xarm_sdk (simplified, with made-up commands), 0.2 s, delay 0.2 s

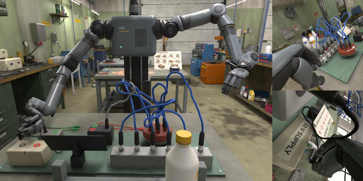R 691 -385 125, 98 -16 -14, 17 98 9, 4, tips 16 35 123, 24 56 125, 6 56 124, -13 42 57. L 420 470 222, 17 -39 -91, -82 45 -35, 24, tips 16 -27 124, 25 -67 125, 6 -67 125, -13 -41 66. Base. Camera 1281 106 473, -96 -8 -28, -8 100 -1
right.set_servo_cartesian([691.4, -384.6, 124.5, 146.4, 80.4, 136.9])
right.set_gripper_position(35)
right.move_thumb(16.3, 35.4, 123.3)
right.move_index(24.3, 56.0, 125.2)
right.move_middle(5.6, 55.8, 123.8)
right.move_ring(-13.5, 41.9, 56.5)
left.set_servo_cartesian([419.6, 469.8, 222.2, -159.1, -14.3, -123.9])
left.set_gripper_position(210)
left.move_thumb(16.2, -26.7, 123.6)
left.move_index(25.3, -67.0, 124.6)
left.move_middle(5.6, -67.0, 124.6)
left.move_ring(-13.2, -40.7, 66.2)
base.move(0.0, 0.0, 0.0)

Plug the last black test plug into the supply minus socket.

right.set_servo_cartesian([689.6, -385.5, 116.7, 146.9, 80.3, 137.3])
right.set_gripper_position(0)
right.move_thumb(18.6, 48.6, 118.7)
right.move_index(23.3, 48.1, 122.5)
right.move_middle(5.6, 51.1, 121.7)
right.move_ring(-13.3, 41.9, 56.5)
left.set_servo_cartesian([419.9, 469.8, 222.1, -159.1, -14.3, -123.9])
left.set_gripper_position(209)
left.move_thumb(16.3, -26.6, 123.6)
left.move_index(25.2, -67.0, 124.6)
left.move_middle(5.6, -66.2, 124.7)
left.move_ring(-13.3, -41.0, 65.4)
